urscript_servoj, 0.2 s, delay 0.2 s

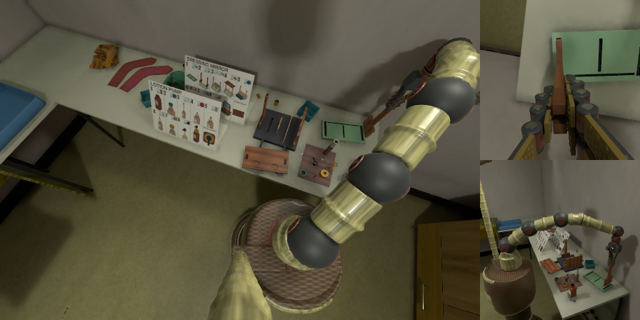R joints 41 54 10 45 0 72 -34, 644 -526 266, -1 1 -100, 11 99 1, 10. Torso joints 318. Base. Head 2 67. Camera 38 186 986, 39 1 -92, 3 -100 0
servoj([0.7091, 0.9375, 0.1782, 0.7823, -0.0024, 1.2524, -0.5988])
rq_move(235)
set_torso([0.318])
set_base([0.000, 0.000, 0.0000])
set_head([0.0278, 1.1659])

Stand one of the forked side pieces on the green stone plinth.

servoj([0.7103, 0.9490, 0.1874, 0.7836, -0.0019, 1.2314, -0.6001])
rq_move(255)
set_base([0.000, 0.000, 0.0001])
